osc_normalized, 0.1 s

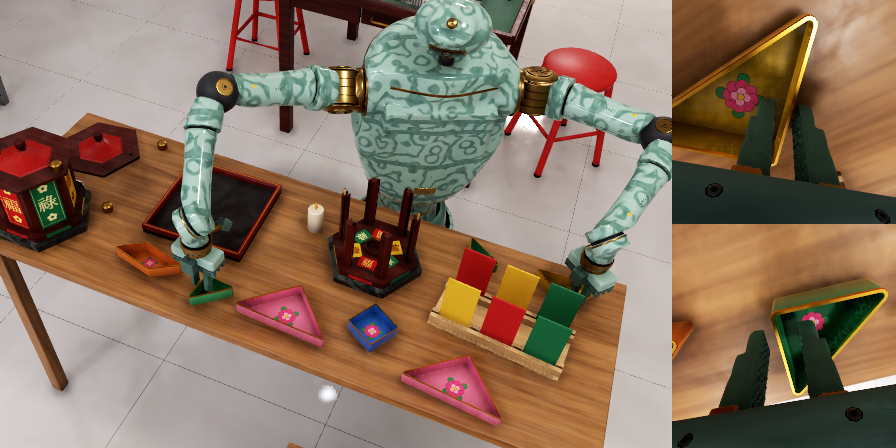R 462 -572 35, -1 0 -100, 52 86 -1, 25. L 524 310 32, -1 0 -100, 92 39 -1, 15. Base. Camera 1487 -399 1335, -68 8 -73, 7 100 5

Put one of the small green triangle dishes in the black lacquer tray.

[0.000, 0.000, 0.000, 0.000, 0.000, 0.000, 1.00, 0.000, 0.000, 0.000, 0.000, 0.000, 0.000, 1.00, 0.000, 0.000, 0.000]
